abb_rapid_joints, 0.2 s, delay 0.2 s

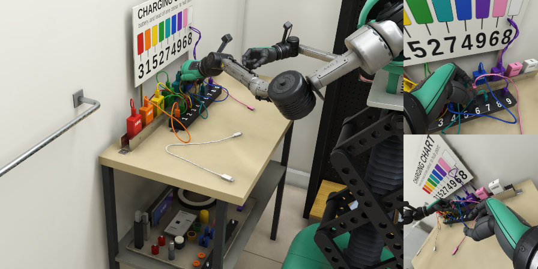R joints 9 13 14 82 90 -68 -2, 504 -192 100, 0 98 -21, 100 -1 -1, 14, tips 15 26 124, 16 67 126, 6 44 74, -10 40 66, -21 39 60. L joints 50 27 -59 77 37 -34 60, 630 16 91, 14 -57 -81, -99 -4 -14, 4, tips 15 -34 124, 16 -60 125, 6 -45 62, -10 -43 56, -22 -42 51. Torso joints 310. Base. Camera 28 1398 744, 33 -80 -50, -92 -40 4
T_ROB_R: MoveAbsJ [9.0,12.6,14.3,82.4,89.7,-68.1,-1.9], vmax, fine, tool0;
T_ROB_R: g_MoveTo 13.8;
T_ROB_R: Set_thumb [14.8,26.3,124.4];
T_ROB_R: Set_index [15.5,66.7,125.6];
T_ROB_R: Set_middle [6.3,43.6,74.0];
T_ROB_R: Set_ring [-9.9,40.0,66.0];
T_ROB_R: Set_little [-21.5,38.8,59.8];
T_ROB_L: MoveAbsJ [49.7,26.6,-58.7,77.4,37.0,-33.7,60.4], vmax, fine, tool0;
T_ROB_L: g_MoveTo 3.8;
T_ROB_L: Set_thumb [14.8,-34.1,123.7];
T_ROB_L: Set_index [15.5,-60.4,125.3];
T_ROB_L: Set_middle [6.4,-45.5,62.4];
T_ROB_L: Set_ring [-10.4,-42.7,55.8];
T_ROB_L: Set_little [-21.9,-41.7,51.0];
Set_torso [309.6];
Set_base [0.0,0.0,0.0];

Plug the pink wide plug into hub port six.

T_ROB_R: MoveAbsJ [9.0,12.6,14.3,82.6,89.7,-68.1,-1.8], vmax, fine, tool0;
T_ROB_R: g_MoveTo 13.6;
T_ROB_R: Set_thumb [15.0,26.1,124.4];
T_ROB_R: Set_index [15.4,67.0,125.6];
T_ROB_R: Set_middle [6.2,43.6,73.6];
T_ROB_R: Set_little [-21.4,38.8,59.7];
T_ROB_L: MoveAbsJ [47.8,27.3,-59.5,78.6,34.0,-32.3,63.0], vmax, fine, tool0;
T_ROB_L: g_MoveTo 0.0;
T_ROB_L: Set_thumb [15.7,-44.1,120.7];
T_ROB_L: Set_index [17.6,-49.4,122.0];
T_ROB_L: Set_middle [6.4,-45.6,62.5];
T_ROB_L: Set_ring [-10.7,-42.9,55.4];
T_ROB_L: Set_little [-21.3,-41.3,51.3];
